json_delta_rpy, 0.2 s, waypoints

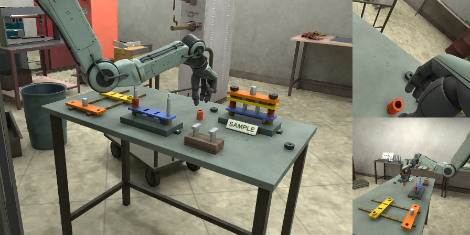R 640 230 92, -1 0 -100, 74 68 -1, 41, tips 20 26 149, 31 86 150, 8 86 150, -13 48 80. Base. Camera 219 -998 507, 24 90 -36, 97 -24 4

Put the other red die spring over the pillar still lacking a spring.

{"arm": {"position": {"x": 1.1, "y": 0.4, "z": -4.6}, "rotation": {"roll": -0.4, "pitch": -0.4, "yaw": -0.2}, "grip": 0.36, "thumb": {"thumb_x": -0.1, "thumb_y": 0.7, "thumb_z": 0.2}, "ring": {"ring_x": 0.0, "ring_y": 0.0, "ring_z": 0.1}}, "base": {"forward": 0.1, "left": 0.0, "turn_left": 0.0}}
